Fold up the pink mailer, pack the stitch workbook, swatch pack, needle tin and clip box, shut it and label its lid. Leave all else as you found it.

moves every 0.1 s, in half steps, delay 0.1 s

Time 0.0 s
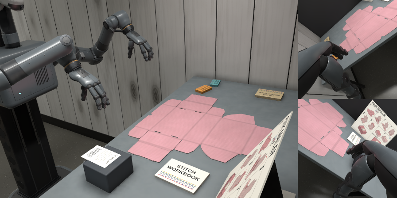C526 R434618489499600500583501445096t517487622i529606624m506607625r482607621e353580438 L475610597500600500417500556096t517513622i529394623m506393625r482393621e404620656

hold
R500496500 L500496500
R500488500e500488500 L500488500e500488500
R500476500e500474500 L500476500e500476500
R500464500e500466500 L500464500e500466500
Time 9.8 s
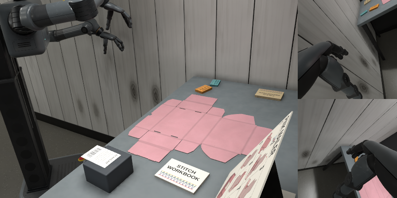C526 R457574619499600499598501517096t517487622i529606623m506607625r482607621e433535523 L438624689514599498402514514096t517513622i529394623m506393625r482393621e326594708

L504500498 B550496418
B551495419
B553495418
B554495417
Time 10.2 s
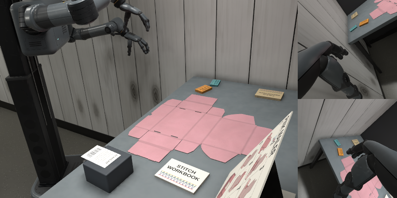C526 R478574594499600500600501496096t517487622i529606623m506607625r482607621e435535507 L475624667513599495407514534096t517513622i529394623m506393625r482393621e363594709

B552495420
B551495423
R497500498 B549496427
B547496432
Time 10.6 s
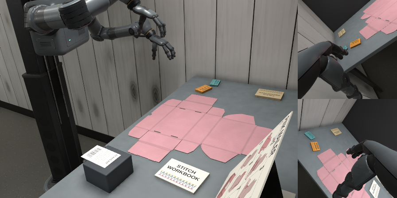C526 R497574554499600500595501469096t517487622i529606623m506607625r482607621e431535481 L514624625511599492420514559096t517513622i529394623m506393625r482393621e424594695

B543496436
B539497442
L496498502 B534497451
B529498459
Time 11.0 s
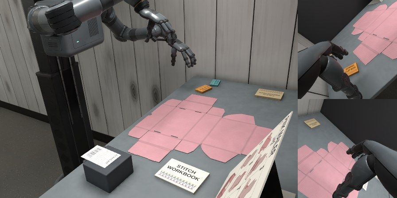C526 R504574524499600500587501451096t517487622i529606623m506607625r482607621e425535466 L534624591509599490433513573096t517513622i529394623m506393625r482393621e458594678

R497496505 B524498466
L498498503 B518498475
B512499483
R499498504 L498498503 B506499492
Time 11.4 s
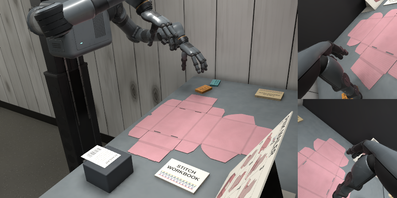C526 R506574509499600500582501443096t517487622i529606623m506607625r482607621e422535460 L542624572508599489440513579096t517513622i529394623m506393625r482393621e472594668

L497498505
hold
hold
L501500498
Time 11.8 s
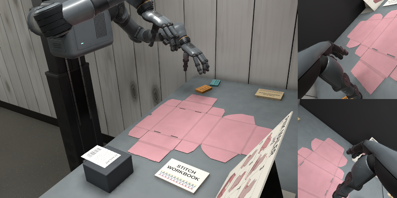C526 R506573509499600500582501442096t517487622i529606623m506607625r482607621e423535460 L542624572508599489441514579096t517513622i529394623m506393625r482393621e472594668

hold
hold
R499500502
hold
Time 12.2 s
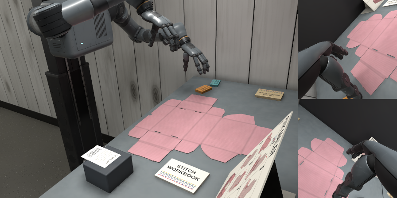C526 R506574508499600500582501442096t517487622i529606623m506607625r482607621e423535459 L543624571508599489441514580096t517513622i529394623m506393625r482393621e473594667

hold
B500500500
Rm500497500
Rm500480498r501487501
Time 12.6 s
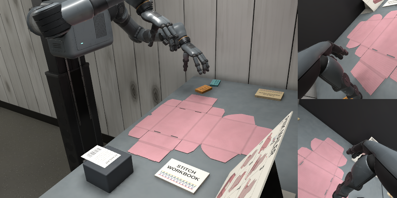C526 R506574508499600500581501442096t517487622i529606623m506607625r482607621e422535459 L542624571508599489441514580096t517513622i529394623m506393625r482393621e473594667

Rm500453484r503461495
Ri500499500m500444461r505439469
Rm500459455r504448452
Rm500483467r501473452
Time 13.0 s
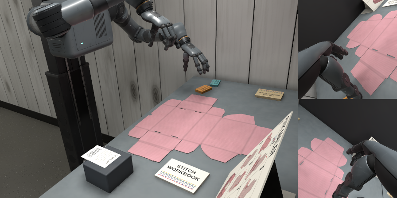C526 R506574508499600500581501442075t517487622i529605624m506553599r486554605e422535459 L542624571508599489441514580096t517513622i529394623m506393625r482393621e473594667

Rm500496485r500494473
hold
Rr500500497
R500500503
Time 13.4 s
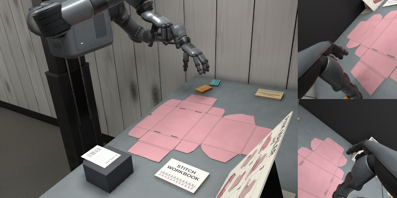C526 R506574508499600500581501442071t517487622i529605624m506544575r487540568e423535459 L542624571508599489441514580096t517513622i529394623m506393625r482393621e473594667

R501506508506500499500
R502514521516500499500
R505522535526500498500
R505528548535500495500e501532498
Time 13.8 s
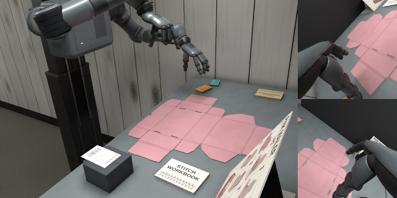C526 R506576512500600508582505442071t517487622i529605624m506544575r487540567e423538459 L542624571508599489441514580096t517513622i529394623m506393625r482393621e473594667

R506532561545504495500e497540498
R505530572556506497500e495548497
R506524582567508498500e494558501
R506514589576514500500e490566500
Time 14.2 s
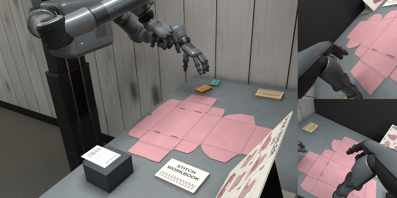C526 R508582527503590543580524445071t517487622i529605624m506544575r487540567e422549459 L542624571508599489441514580096t517513622i529394623m506393625r482393621e473594667

R504500591587520502500e487576505
R508484586596524506500e481586509
R513466572605530510500e473586510
R519452550613538516500e465592515
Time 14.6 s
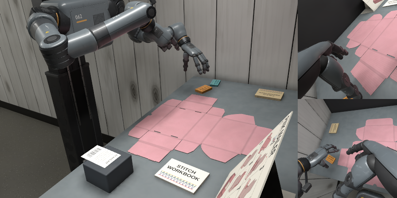C526 R510579548513545589570559460071t517487622i529605624m506544575r487540567e419566461 L542624571508599489441514580096t517513622i529394623m506393625r482393621e473594667

R526442518620544521500e458596522
R534440483626548525500e450598529
R536444462626548525500e454594538
R532450454623546523500e459588547
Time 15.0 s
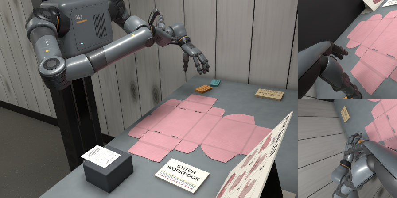C526 R516566551539475589554584500071t517487622i529605624m506544575r487540567e412581465 L542624571508599489441514580096t517513622i529394623m506393625r482393621e473594667

R524460441620544521500e462582554
R518476422621544519500
R510498402624544519500
R499522387623542516500e457570572
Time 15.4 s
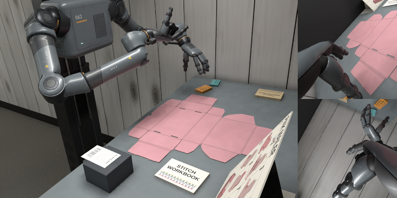C526 R524556532570429511552560561071t517487622i529605624m506544575r487540567e402601478 L542624571508599489441514580096t517513622i529394623m506393625r482393621e473594667

R493538371629542515500e459564576
R486550356641540516500e467548567
R479572356644540514500e475536556
R470598372641540511500e478530553
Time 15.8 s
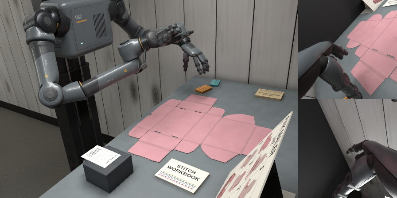C526 R522564505570460440567505574071t517487622i529605623m506544575r487540567e396609488 L542624571508599489441514580096t517513622i529394623m506393625r482393621e473594667

R461620399634542511500e480526552
R453628428624544511500e483522549
R453622452611542512500e488518541
R457608475598536510500e493512531
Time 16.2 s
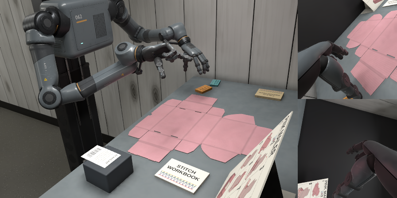C526 R512595481542549424587455519071t517487622i529605623m506544575r487540567e390616501 L542624571508599489441514580096t517513622i529394623m506393625r482393621e473594667

R462594491586532509500e493508524
R465582505575528511500e496506519
R468568514565524512500e497506518
R470556518555520512500e497504515
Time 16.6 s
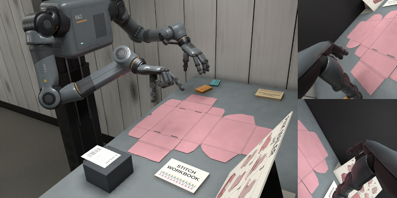C526 R503617481523589461589464472071t517487622i529605623m506544575r487540567e389617505 L542624571508599489441514580096t517513622i529394623m506393625r482393621e473594667

R476544517545518509500e498502510
R480534518536514508500e499502509
R485522514524510507500e500502507
R490512508514506505500e500502503
